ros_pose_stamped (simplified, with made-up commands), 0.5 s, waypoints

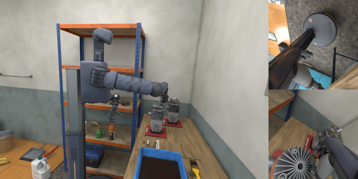R 603 115 254, 0 -1 -100, 51 86 -1, 2, tips 18 34 106, 19 59 107, 6 43 68, -10 40 60, -21 40 55. L 199 150 119, 26 -88 -40, 57 -20 80, 96, tips 15 12 123, 21 -106 124, 4 -106 125, -13 -107 122, -28 -104 102. Base. Camera 116 -969 602, 20 96 -18, 98 -19 5
right_pose: {position: {x: 0.6032, y: 0.1149, z: 0.2540}, orientation: {x: -0.262, y: -0.965, z: 0.003, w: 0.002}}
right_gripper: {position: 0.0020}
right_thumb: {thumb_x: 0.0177, thumb_y: 0.0340, thumb_z: 0.1059}
right_index: {index_x: 0.0185, index_y: 0.0586, index_z: 0.1072}
right_middle: {middle_x: 0.0065, middle_y: 0.0434, middle_z: 0.0680}
right_ring: {ring_x: -0.0096, ring_y: 0.0402, ring_z: 0.0605}
right_little: {little_x: -0.0208, little_y: 0.0399, little_z: 0.0549}
left_pose: {position: {x: 0.1986, y: 0.1495, z: 0.1191}, orientation: {x: 0.772, y: 0.326, z: -0.061, w: 0.542}}
left_gripper: {position: 0.0960}
left_thumb: {thumb_x: 0.0151, thumb_y: 0.0120, thumb_z: 0.1231}
left_index: {index_x: 0.0211, index_y: -0.1057, index_z: 0.1242}
left_middle: {middle_x: 0.0040, middle_y: -0.1062, middle_z: 0.1253}
left_ring: {ring_x: -0.0125, ring_y: -0.1069, ring_z: 0.1216}
left_little: {little_x: -0.0281, little_y: -0.1044, little_z: 0.1022}
base: {forward: 0.0000, left: 0.0000, turn_left: 0.000}

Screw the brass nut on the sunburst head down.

right_pose: {position: {x: 0.6026, y: 0.1149, z: 0.2537}, orientation: {x: -0.642, y: -0.766, z: 0.000, w: 0.002}}
right_gripper: {position: 0.0000}
right_thumb: {thumb_x: 0.0185, thumb_y: 0.0372, thumb_z: 0.1050}
right_index: {index_x: 0.0194, index_y: 0.0547, index_z: 0.1055}
right_middle: {middle_x: 0.0065, middle_y: 0.0444, middle_z: 0.0631}
right_ring: {ring_x: -0.0096, ring_y: 0.0412, ring_z: 0.0566}
right_little: {little_x: -0.0212, little_y: 0.0409, little_z: 0.0517}
left_pose: {position: {x: 0.1986, y: 0.1499, z: 0.1199}, orientation: {x: 0.772, y: 0.324, z: -0.060, w: 0.543}}
